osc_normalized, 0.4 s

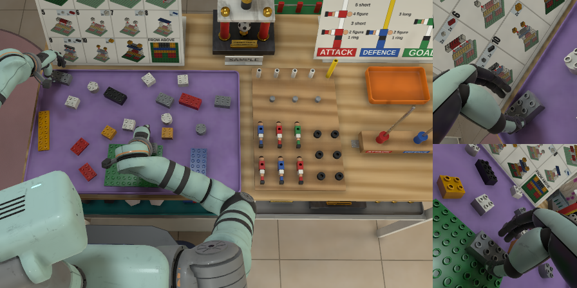R 419 -30 850, 1 -1 -100, 100 -4 1, 40, tips 13 13 104, 20 65 105, 6 66 105. L 651 252 855, 0 0 -100, -96 27 0, 41, tips 12 -12 104, 20 -66 105, 5 -66 105. Base. Camera 19 -237 1949, 35 0 -94, 1 -100 0

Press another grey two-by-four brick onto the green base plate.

[0.105, -0.144, 0.071, -0.002, 0.001, 0.252, -0.49, 0.000, -0.046, 0.000, 0.000, 0.046, 0.000, 0.000, 0.047, 0.000, 0.004, 0.022, -0.149, 0.000, 0.000, 0.000, -0.03, 0.000, 0.000, 0.000, 0.000, 0.000, 0.000, 0.000, 0.000, 0.000, 0.000, 0.000, 0.000]
